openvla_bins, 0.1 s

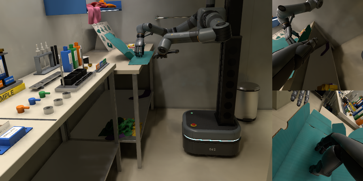R 45 -301 1938, 9 91 40, -33 41 -85, 47, tips 17 15 124, 26 78 125, 6 79 125, -15 79 121. L 183 -175 1668, 0 84 55, 12 54 -83, 28, tips 58 -103 74, 33 -143 97, 6 -153 101, -22 -144 96. Base. Camera 1187, -5 -94 -33

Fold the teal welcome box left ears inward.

128 128 128 128 128 128 152 128 128 128 128 128 128 128 128 128 128 128 128 123 130 126 125 130 128 74 128 128 128 128 128 128 128 128 128 128 128 128 128 128 128
